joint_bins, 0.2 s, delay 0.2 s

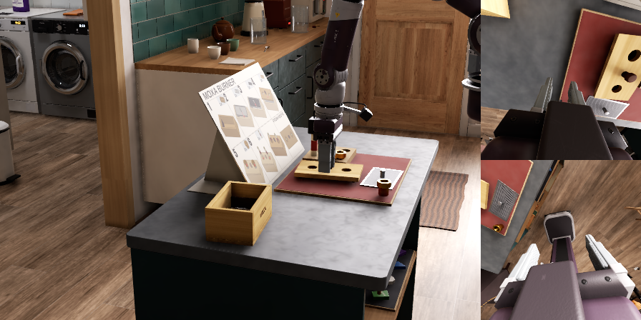R joints -23 12 19 119 0 30 23, 344 -66 1139, 0 0 -100, 0 -100 0, 94. L joints 28 50 18 98 -2 13 19, 396 372 954, 0 1 -100, 71 -70 -1, 34. Torso joints 884. Base. Camera -934 1178 1495, 87 -38 -32, -40 -92 -1

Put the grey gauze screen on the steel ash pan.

128 128 128 128 128 128 128 255 103 128 132 129 125 122 153 91 128 128 128 128
